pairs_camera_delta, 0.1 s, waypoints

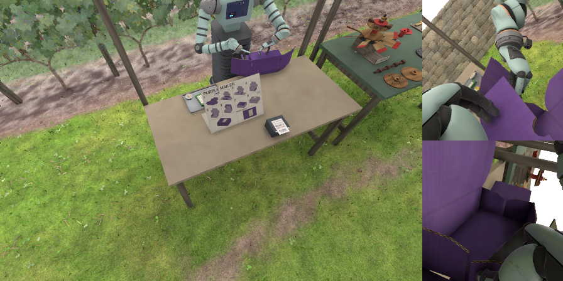R 310 -636 1649, 28 96 4, 96 -28 6, 0, tips 14 32 104, 15 42 105, 4 44 105. L 410 -681 1586, -8 55 83, 96 -17 20, 43, tips 15 -12 105, 18 -67 106, 3 -67 105. Base. Camera 1964, -3 -53 -85

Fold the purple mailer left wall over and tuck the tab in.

R: position x=+0 y=+3 z=+1 rotation rx=+0.8 ry=-0.5 rz=+0.4 thumb thumb_x=+0 thumb_y=+2 thumb_z=-1 index index_x=+1 index_y=-2 index_z=-1 middle middle_x=+0 middle_y=+0 middle_z=-1 | L: position x=+0 y=+11 z=+10 rotation rx=-0.2 ry=-1.1 rz=+0.8 grip=+1 thumb thumb_x=-14 thumb_y=+2 thumb_z=+0 index index_x=+0 index_y=+0 index_z=+0 middle middle_x=+0 middle_y=+0 middle_z=+1 | base forward=+0 left=-1 turn_left=+0.0
